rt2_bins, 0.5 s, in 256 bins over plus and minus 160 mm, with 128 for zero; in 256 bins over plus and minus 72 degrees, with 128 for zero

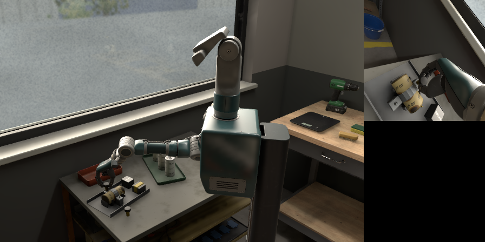R 575 -325 896, -1 -2 -100, 100 -5 -1, 20, tips 15 30 124, 24 64 125, 6 65 125, -10 40 60, -21 39 54. Base. Camera 31 973 1800, 14 -91 -39, -99 -16 1

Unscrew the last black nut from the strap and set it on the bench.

0 127 126 129 129 129 214 242 128 128 128 128 128 128 128 128 128 128 128 127 127 129 125 128 128 128
